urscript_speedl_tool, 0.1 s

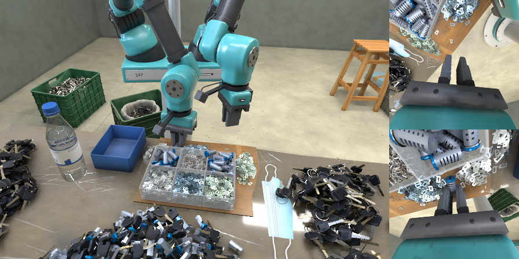R -42 487 601, -2 100 -8, -95 0 31, 12. L 107 398 594, -2 100 -2, -28 2 96, 15. Camera 500, 1 59 81, 100 -1 0

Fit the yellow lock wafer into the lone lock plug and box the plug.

speedl(in_tool([0.000, 0.000, 0.000, 0.00, 0.00, 0.00]), a=5) # right
rq_move(254) # right
speedl(in_tool([0.000, 0.000, 0.000, 0.00, 0.00, 0.00]), a=5) # left
rq_move(215) # left
